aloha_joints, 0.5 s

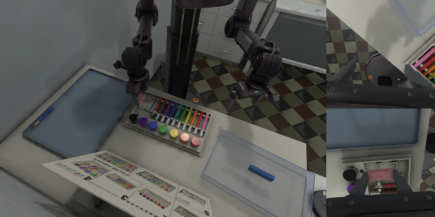R joints -27 -4 13 126 15 -98 -83, 297 -308 78, 1 0 -100, -81 58 -1, 55. L joints 1 -7 -12 103 -22 -106 33, 433 95 99, 0 0 -100, 0 -100 0, 110. Torso joints 828. Base. Camera 780 -326 670, -56 14 -82, 22 98 2
[0.021, -0.114, -0.204, 1.793, -0.389, -1.857, 0.582, 1.00, -0.471, -0.073, 0.225, 2.196, 0.261, -1.717, -1.442, 0.50, 0.828, 0.000, 0.000, 0.000]

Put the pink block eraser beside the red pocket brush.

[0.022, -0.114, -0.204, 1.792, -0.389, -1.857, 0.582, 1.00, -0.528, -0.069, 0.179, 2.231, 0.255, -1.700, -1.390, 0.41, 0.828, 0.000, 0.000, 0.000]
